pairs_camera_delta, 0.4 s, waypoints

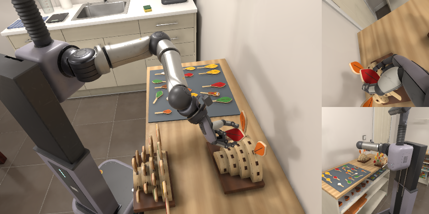R 222 85 650, 98 8 16, -8 100 1, 25, tips 12 13 105, 13 64 105, 5 37 54, -8 36 48. Base. Camera 712, -11 -74 -67

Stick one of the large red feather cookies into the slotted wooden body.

position x=+28 y=+96 z=-65 rotation rx=+15.4 ry=+19.5 rz=-5.9 grip=-15 thumb thumb_x=+1 thumb_y=+11 thumb_z=-2 index index_x=+1 index_y=-11 index_z=-2 middle middle_x=+0 middle_y=+0 middle_z=-1 ring ring_x=+0 ring_y=+0 ring_z=+0 | base forward=+0 left=+0 turn_left=+0.0
